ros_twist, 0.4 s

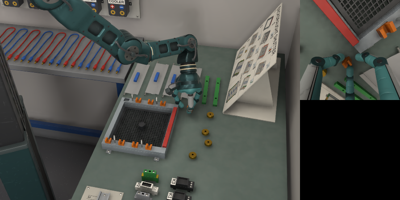R 506 60 22, 0 0 -100, 21 98 0, 31, tips 0 -24 152, 20 12 153, -21 12 153. Base. Camera 63 -958 1022, 21 72 -66, 95 -31 -4

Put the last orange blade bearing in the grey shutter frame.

twist: {linear: {x: 0.000, y: 0.000, z: 0.000}, angular: {x: 0.00, y: 0.00, z: 0.00}}
gripper: {position: 0.011}
thumb: {thumb_x: 0.000, thumb_y: 0.030, thumb_z: -0.002}
index: {index_x: -0.025, index_y: -0.016, index_z: 0.000}
middle: {middle_x: 0.025, middle_y: -0.016, middle_z: -0.001}
cmd_vel: {linear: {x: 0.000, y: 0.000}, angular: {z: 0.000}}
